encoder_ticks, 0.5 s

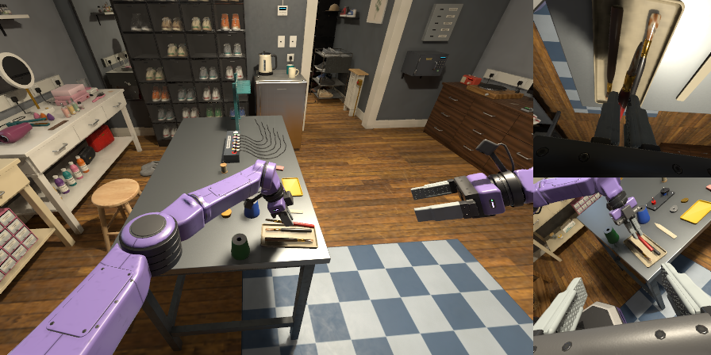R joints 148 62 25 90 14 -77 132, 521 -285 1116, 19 82 -53, 92 -35 -21, 94. L joints 84 6 86 41 85 81 100, 640 2 889, 5 -39 -92, 100 6 2, 12. Torso joints 730. Camera 112 10 1464, 79 10 -60, 12 -99 0
3735,2753,2335,3070,2203,1175,3553,94,3000,2118,3030,2510,3018,2970,3188,12,730

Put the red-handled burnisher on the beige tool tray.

3736,2753,2335,3070,2203,1174,3553,94,2994,2121,3035,2513,3024,2967,3194,0,730
